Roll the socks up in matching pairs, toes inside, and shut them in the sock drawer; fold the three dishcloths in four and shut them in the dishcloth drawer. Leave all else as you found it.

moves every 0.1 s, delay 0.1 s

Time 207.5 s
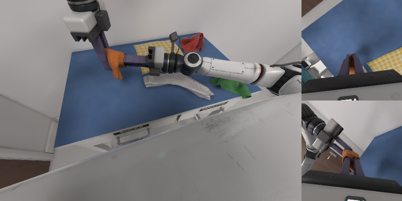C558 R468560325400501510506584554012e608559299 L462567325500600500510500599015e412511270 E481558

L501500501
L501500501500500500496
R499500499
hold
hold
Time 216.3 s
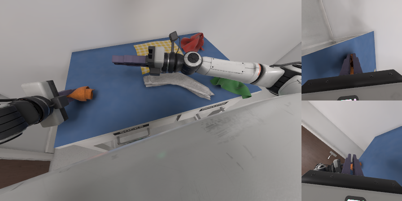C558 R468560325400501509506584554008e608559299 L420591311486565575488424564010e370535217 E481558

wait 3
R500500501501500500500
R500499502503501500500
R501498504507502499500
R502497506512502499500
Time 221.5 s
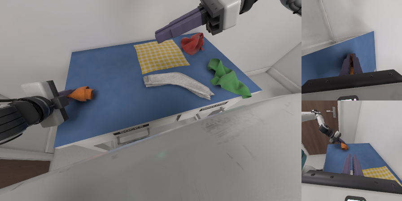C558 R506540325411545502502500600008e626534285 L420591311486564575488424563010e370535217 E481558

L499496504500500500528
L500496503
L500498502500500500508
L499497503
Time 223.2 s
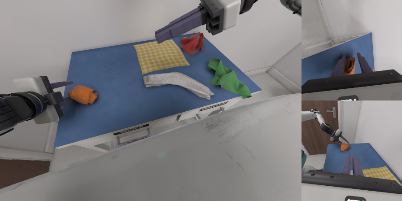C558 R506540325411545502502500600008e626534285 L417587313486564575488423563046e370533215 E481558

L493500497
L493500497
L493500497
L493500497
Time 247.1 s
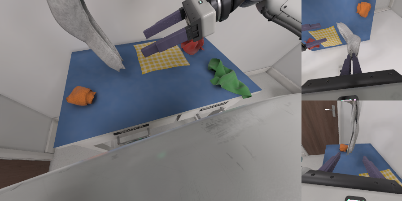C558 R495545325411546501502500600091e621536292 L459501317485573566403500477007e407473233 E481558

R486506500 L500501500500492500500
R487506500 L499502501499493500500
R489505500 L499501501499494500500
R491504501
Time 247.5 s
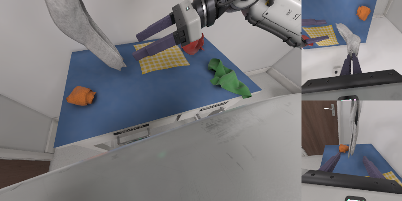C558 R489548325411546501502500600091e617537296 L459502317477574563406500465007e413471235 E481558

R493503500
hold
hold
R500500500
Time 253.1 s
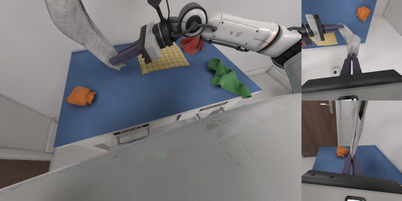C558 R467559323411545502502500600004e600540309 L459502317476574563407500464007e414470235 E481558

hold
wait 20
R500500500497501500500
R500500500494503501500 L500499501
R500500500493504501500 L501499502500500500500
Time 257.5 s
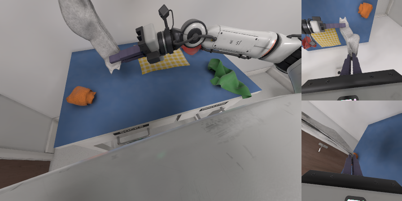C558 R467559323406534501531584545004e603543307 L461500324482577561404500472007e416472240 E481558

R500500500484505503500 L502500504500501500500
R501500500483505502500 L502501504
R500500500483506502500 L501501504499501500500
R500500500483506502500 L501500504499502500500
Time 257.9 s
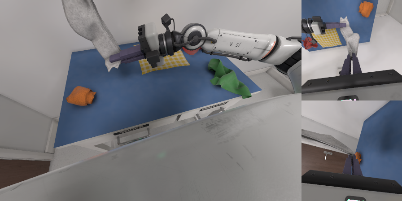C558 R467559323405531501530593522004e604544306 L462501326483577561404500474007e416472241 E481558

R500500500483505502500e503498499 L502500504
R500500500483505503500 L503501503500501500500
R500501500483505503500 L504502502500501500500
R500501500483505502500 L504502501500501500500
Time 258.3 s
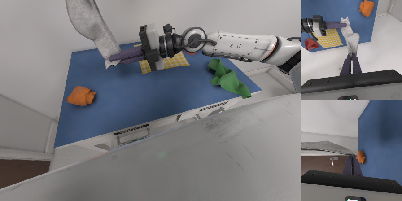C558 R467559323404527501527596491004e605543306 L463501327485578560403499476007e417473243 E481558

R500500500483504502500 L504502501499501500500
R500499500483504503500 L504503502499502500500
R500500500483505503500 L505503502
R500501499483504502500 L504503501500501500500
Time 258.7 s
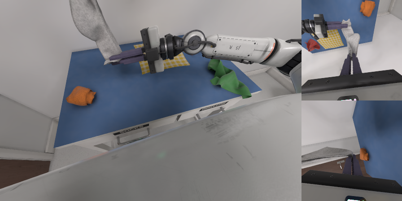C558 R467559323403524501522592468004e605544305 L464502328486579560402499478007e418473244 E481558

R500500500483504502505 L504503500499501500500
R500500501483504502500 L504503501499501499500
R500500500484503502500 L504503500500501499500
R500500500484503502500 L503504500500502500500
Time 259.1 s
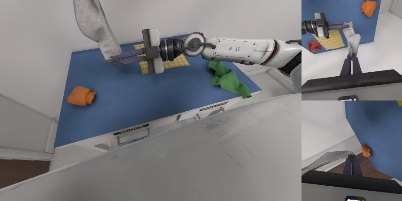C558 R467559323402521501516579441004e606544305 L467504328488580559402500480007e418474245 E481558

R500500500484504503500 L503504500
R500501500484503502500 L504503500499501500500
R500500500485503502500 L504503500499501500500
R500500500485503502500 L503503500499501500500
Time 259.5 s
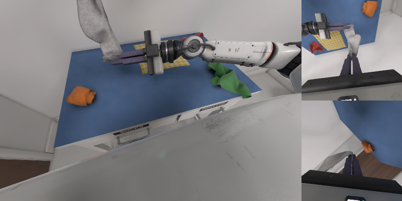C558 R467559323402518501510562423004e606545305 L468506328489580559402500483007e418474246 E481558

R500500500485502502500 L503503500
R500500500486502502500 L504503500500501500500
R500500500486502502500 L504503500500502500500
R500501499487502502500 L503503500e500499499
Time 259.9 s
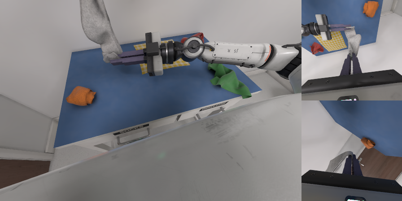C558 R467559323401516501506544410004e606546304 L470507328490581558401499484007e418475246 E481558

R500500500487502502500 L502503500499501500500e500499499
R500500500488502502500 L502503499499501500500
R500500500488502502500 L502503500
R500500500488502502500 L502502500500501500500
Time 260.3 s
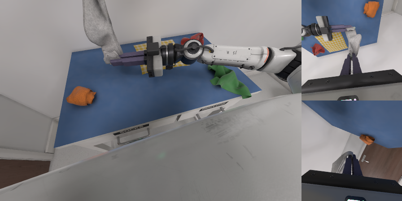C558 R467560323401513502502526403004e606548304 L471509328491581558401500486007e418475247 E481558

R500500500489501501500 L503502500
R500500500490501501500 L502502500500501499500
R500500500491501501500 L502502500
R500500500492501501500 L501502500499501500500
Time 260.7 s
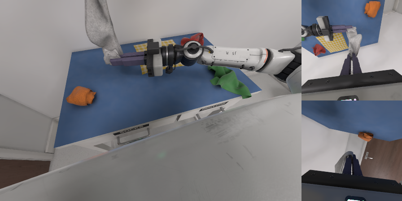C558 R467559323401511502500511401004e606549304 L472510328492581558401500487007e418475247 E481558

R500500500492501501500 L502502500
hold
hold
hold
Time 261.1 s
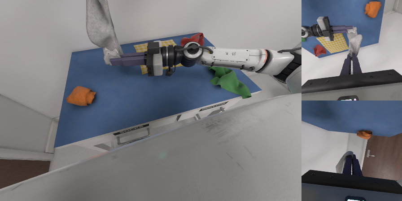C558 R467559323401510502498501400004e607549303 L472511328493582557401500488007e418476248 E481558

hold
R500500500496501500500 L501500500
R500500500493502500500 L502501500500501500500
R500501500492503501500 L503501499
R500501500490503501500 L503501499500502500500
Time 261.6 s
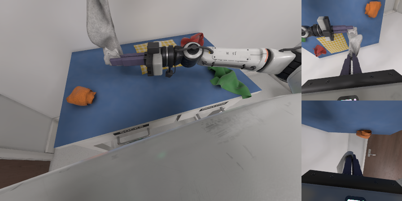C558 R467559323401510503496494400004e607548304 L473511328493582557401500489007e419476248 E481558

R501500500489503500500 L503501499
R500499500489503500500 L503502499500501500500
R500500500489504501500 L504502499500502500500
R500501500488504501500 L504502499
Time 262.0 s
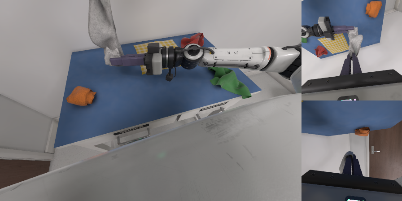C558 R467559323401510506492480402004e607546304 L474512328494582557400500490007e418476248 E481558

R500500500487504501500 L504502499501502500500
R500500500486504502500 L505502499501502500500
R500500500486504502500 L504502499500502500500
R500500500486505502500 L505502499500502500500
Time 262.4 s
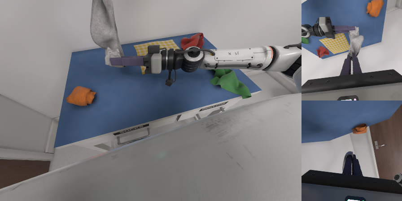C558 R467559323401510511486458410004e607544304 L476513327496582558400500493007e418476248 E481558

R500500500485505502500 L505502498500502500500
R500501500484505502500 L505503498500502500500
R500500500484505503500 L505503498500503500500
R499500500485504503500 L504503498500503500500
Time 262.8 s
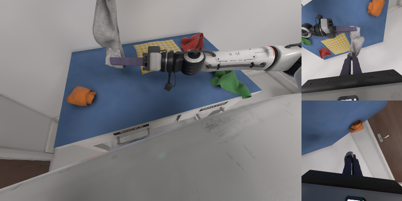C558 R467559323402510516481438424004e607543304 L478514327498582558400500497007e418477249 E481558

R500500500485504503500 L503503498500502500500
R500500500484503503500 L503503499500502500500
R500500500483502503500 L502503499500503500500
R500500500483502503500 L501503500
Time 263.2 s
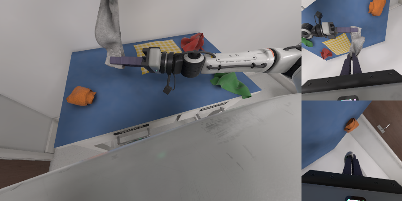C558 R467559323402510519481421442004e607545304 L480515326500582558400500500007e418477249 E481558

R500500500484502504500 L500502500500502499500
R500501500484502504500 L501502500500503500500
R500501500484501504500 L500502500500503500500
R500500500484501503500 L501503499500502500500e498500498
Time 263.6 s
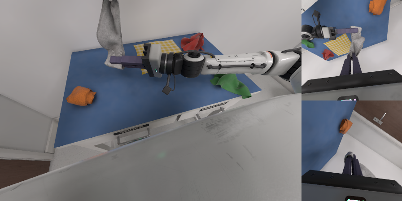C558 R467559323402509520484409462004e607547303 L480517326502582558400500503007e416478249 E481558

R500500500484502503500 L501502499500502500500e498499497
R500500499484502503500e499508498 L501501500500503500500
R500501500484501503500 L500502500
R500501501484501503500 L500502500500502500500
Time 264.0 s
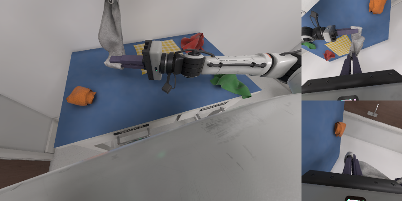C558 R467559323402510519488401489004e607549303 L480518326504582557400500507007e415478249 E481558

R500500501485502504500e500511497 L500501500500502500500
R499501500486502503500 L500501500500502500500
R500501500486501503500e499510497 L501501500501503500500
R500500500486501503500 L500501500
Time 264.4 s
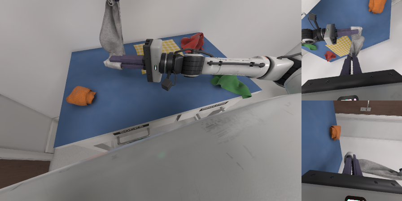C558 R467559323402509520493401512004e607552302 L480519326505582557401500510007e414479249 E481558

R500500500487501503500 L500501500500502499500
R500501499488501503500 L501502500
R500501500488501503500e499508497 L501501500500502500500
R500500500489501502500 L501501500
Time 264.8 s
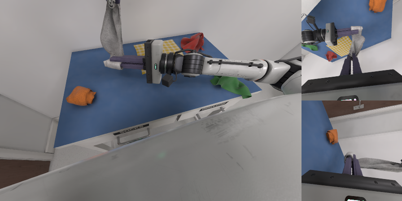C558 R467559323402509519497405531004e607555301 L481520326508582557401500513007e413480249 E481558

R500500500490501502500e498507498 L500501500500502500500
R499500499490501502500 L500502499
R500500500491501502500 L500502499500501500500
R500500500493501502500e499506498 L500501500501501500500
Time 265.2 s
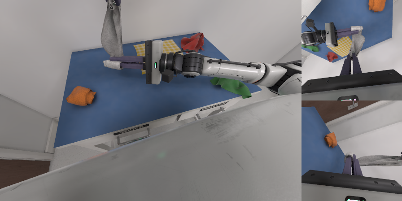C558 R467559323402509519500410544004e607558300 L481520326508582557401500515007e412481249 E481558

R500501500496500501500
hold
hold
hold
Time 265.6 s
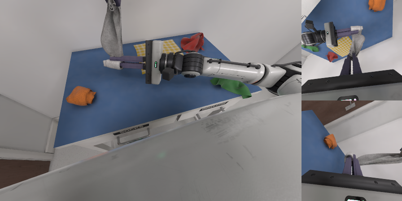C558 R467559323402509519502413550004e607559300 L481521326509582557401500515007e412481249 E481558

hold
hold
R500500500
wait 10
R500500500497500500500 L500500500
R500500500494500501500
R500501500493500501500e499503499 L499501501
R500501500492500501500 L499502501
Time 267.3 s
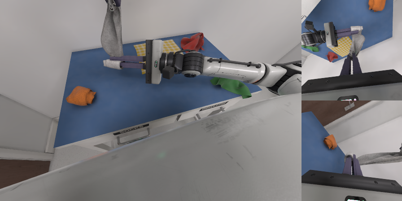C558 R467559323402509519502415552004e607558300 L481521326509582557401500515007e412481249 E481558

R500500500492500501500e499504499 L499502501
R500499501491500502500 L498501500
R500500500490500502500 L498501500
R500500500490500502500 L499502501
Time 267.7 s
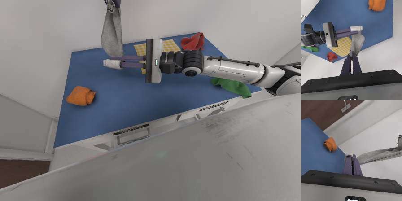C558 R467559323402510517504423564004e607560299 L480521326509582557401500515007e411481249 E481558

R500500500489500502500 L499502501
R500500500488500502500e499502499 L499502501
R500500500488500502500 L499503501
R500501500488500502500 L499503501
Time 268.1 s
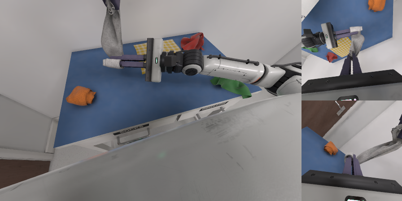C558 R467559323402509516506435576004e607560299 L479523326509582557401500515007e410482250 E481558

R500501500488500502500 L498503501
R500500500487500502500 L499503500
R500500500486500502500 L499503500
R500500500486500502500e501491503 L499503500
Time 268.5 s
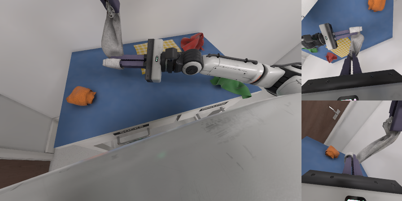C558 R467559323401509514508451587004e607559299 L479524327509581557401500515007e410483250 E481558

R500500501486500503500 L499504501
R500500500486500503500 L499503501
R499500500486500502500 L499503501
R499500500485500502500 L499503500
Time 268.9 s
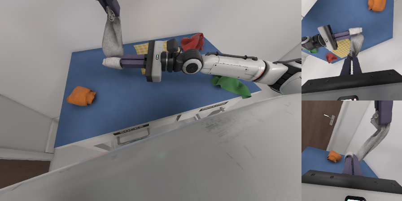C558 R467560323401508512509471595004e607557300 L478526327509582557401500515007e409483250 E481558

R500500499485500503500 L499503500
R500500500485500503500 L499503501
R500500500485500503500 L499503501
R500500500485500502500 L499503500
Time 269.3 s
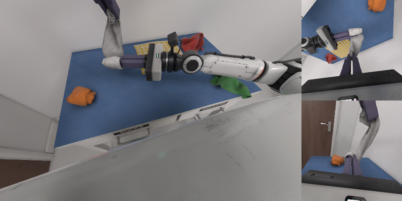C558 R467560323401507510510494599004e607557300 L478527327509581557401500515007e408484250 E481558

R500500500485500502500 L500503500
R500500500485500503500 L500504500
R500501500485500503500 L499504500
R500500500486500502500 L499504500
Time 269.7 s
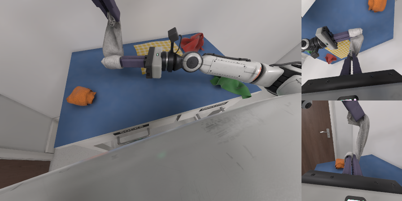C558 R467560323401506509509518598004e607560299 L478529327509581557401500515007e408485250 E481558

R500500500486500502500 L499504500
R500500500486500502500e501497501 L500504500
R500500500486500502500 L500504500
R500500500486501502500e501495502 L499504500
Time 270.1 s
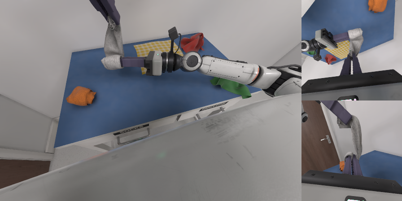C558 R467560323400504507508539592004e606561299 L477531327509581557401500515007e407485251 E481558

R500500500486501502500 L499503501
R500500500487500502500e501497501 L499503501
R500500500488500502500 L500503500
R500500500488500502500 L500504499
